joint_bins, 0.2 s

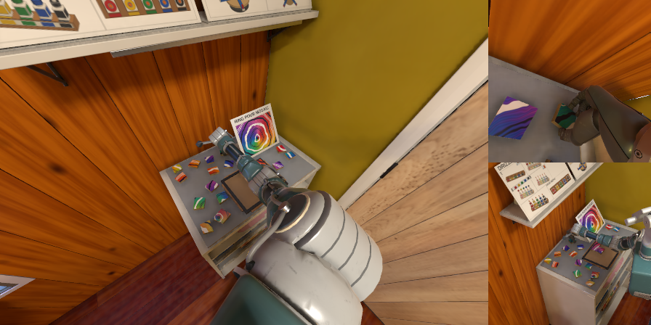R joints 29 32 -1 58 2 -61 30, 595 -531 888, -9 -13 -99, 74 -67 2, 26, tips 15 18 125, 14 74 126, 7 44 74, -10 40 66, -21 39 60. Torso joints 838. Base. Head -53 49. Camera 101 -68 1556, 39 -52 -76, -80 -60 0

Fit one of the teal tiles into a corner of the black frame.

128 128 128 129 128 127 128 28 129 132 127 129 124 128 128 128 126 128 128 126 129 128 126 128 128 128 128 128 128
